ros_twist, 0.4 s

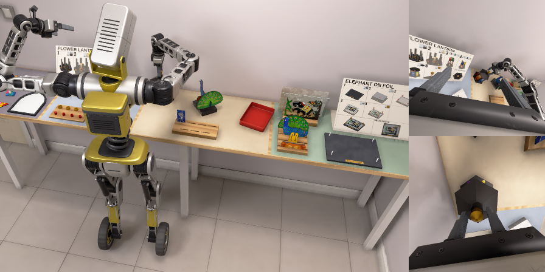R 540 -108 193, 0 0 -100, -100 -3 0, 43. L 325 308 529, 74 -45 -51, -26 -88 40, 110. Base. Camera -1220 -496 1376, 73 5 -69, 9 -100 3

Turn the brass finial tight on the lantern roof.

right_twist: {linear: {x: 0.000, y: 0.000, z: 0.030}, angular: {x: 0.00, y: 0.00, z: 0.00}}
right_gripper: {position: 0.044}
left_twist: {linear: {x: 0.000, y: 0.000, z: 0.000}, angular: {x: 0.00, y: 0.00, z: 0.00}}
left_gripper: {position: 0.110}
cmd_vel: {linear: {x: 0.000, y: 0.000}, angular: {z: 0.000}}
